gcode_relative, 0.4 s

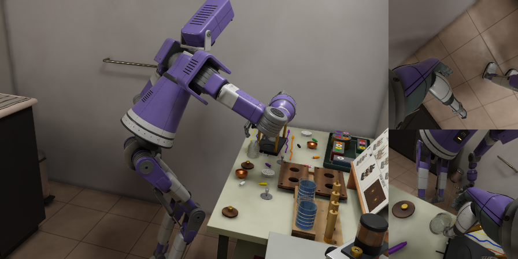R 369 -152 868, 0 0 -100, -68 74 0, 59, tips 15 9 125, 23 84 126, 6 84 125, -10 40 66. L 17 366 485, -53 -61 -59, -30 -52 80, 96, tips 15 12 123, 21 -106 124, 4 -106 125, -13 -107 122. Base. Camera -553 -1482 1512, 38 85 -37, 92 -39 5

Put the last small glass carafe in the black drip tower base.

T1 G91 G1 X-0.5 Y0.3 Z-23.9 A-0.4 B0.2 C0.5 S47.5
T1 M100 (thumb) 0.2 4.6 0.0
T1 M100 (index) 0.0 -4.8 0.0
T1 M100 (middle) 0.0 -6.2 0.1
